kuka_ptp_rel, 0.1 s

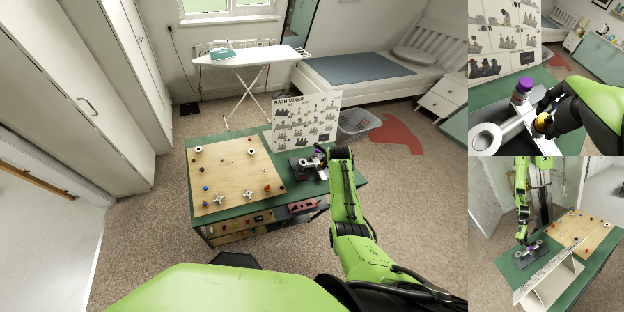R joints 24 23 74 -69 48, 602 -400 86, 9 8 -99, 64 -76 0, 3, tips -1 34 125, 30 60 126, 6 44 76, -10 40 67. Torso joints 786. Base. Camera 124 6 734, 60 5 -80, 9 -100 0

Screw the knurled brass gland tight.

PTP_REL {A1 -0.04, A2 0.02, A3 0.06, A4 -0.02, A5 0.02}
GRIP(0.0)
SET_thumb({thumb_x 1.2, thumb_y -1.0, thumb_z 0.1})
